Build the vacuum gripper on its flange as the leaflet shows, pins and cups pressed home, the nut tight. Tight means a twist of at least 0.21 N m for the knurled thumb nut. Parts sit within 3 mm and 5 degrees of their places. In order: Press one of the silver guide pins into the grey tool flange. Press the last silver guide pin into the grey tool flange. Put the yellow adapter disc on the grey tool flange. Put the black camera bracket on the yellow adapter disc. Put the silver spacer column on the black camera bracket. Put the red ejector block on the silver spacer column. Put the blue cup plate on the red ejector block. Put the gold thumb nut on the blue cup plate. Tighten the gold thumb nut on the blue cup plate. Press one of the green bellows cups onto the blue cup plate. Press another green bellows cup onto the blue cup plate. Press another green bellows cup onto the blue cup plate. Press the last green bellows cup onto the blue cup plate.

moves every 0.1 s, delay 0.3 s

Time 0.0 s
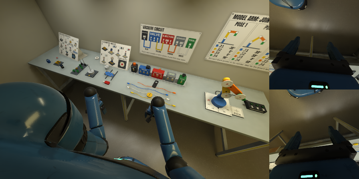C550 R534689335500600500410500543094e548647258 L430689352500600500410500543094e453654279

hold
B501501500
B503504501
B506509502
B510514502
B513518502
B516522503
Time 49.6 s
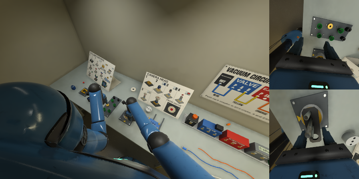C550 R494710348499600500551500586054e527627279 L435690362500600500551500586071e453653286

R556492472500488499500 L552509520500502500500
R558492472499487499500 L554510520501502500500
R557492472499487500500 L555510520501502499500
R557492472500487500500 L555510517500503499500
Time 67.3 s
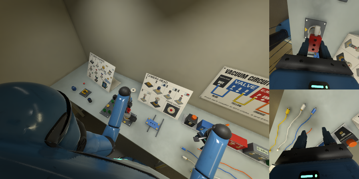C550 R607691294500600500467500594054e562654231 L484690354500600500552500586036e462654281

L500500500
L500503499
L500505499
L500505500
L500505500
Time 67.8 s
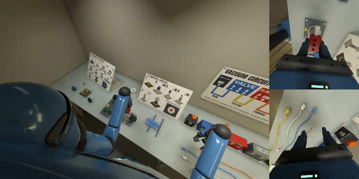C550 R607691294500600500467500594054e562654231 L484691354500600500552500586036e461654281

L500505500500500501500
L500505500
L500505500
L500505500
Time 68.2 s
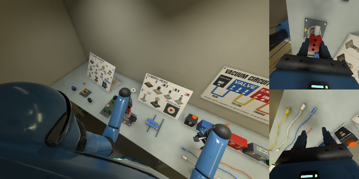C550 R607691294500600500467500594054e562654231 L484693354500600500552500586036e461654280

L500505500
L500505499
L500505499
L500505500
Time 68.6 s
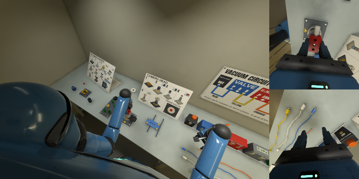C550 R607691294500600500467500594054e562654231 L484696354499600499552501586036e461654280

L500506500
L500509500
L500500500
hold
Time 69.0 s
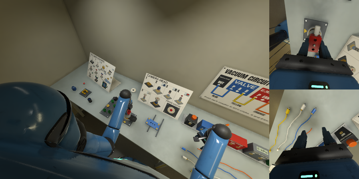C550 R607691294500600500467500594054e562654232 L484697355499600500552501586036e461654280

hold
hold
hold
hold
